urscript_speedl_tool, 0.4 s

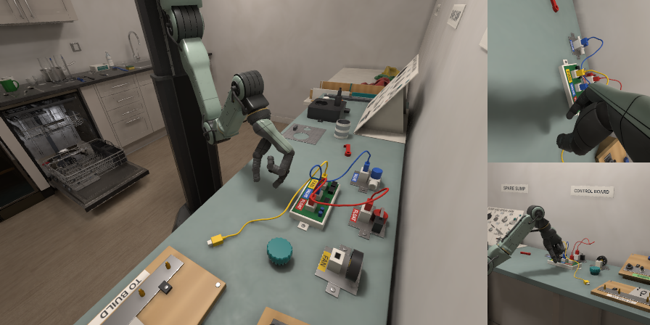R 44 389 490, -33 85 -40, 94 24 -24, 21, tips 20 28 149, 20 84 150, 8 52 89, -13 49 79. Base. Camera 459, -3 56 83, 100 6 0

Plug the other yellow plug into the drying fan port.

speedl(in_tool([-0.091, -0.048, 0.041, 0.35, 0.02, 0.63]), a=5)
rq_move(208)
set_thumb([0.000, 0.000, 0.000])
set_index([0.000, 0.000, 0.000])
set_middle([0.000, 0.000, 0.000])
set_ring([0.000, 0.000, 0.000])
set_base([0.000, 0.000, 0.000])
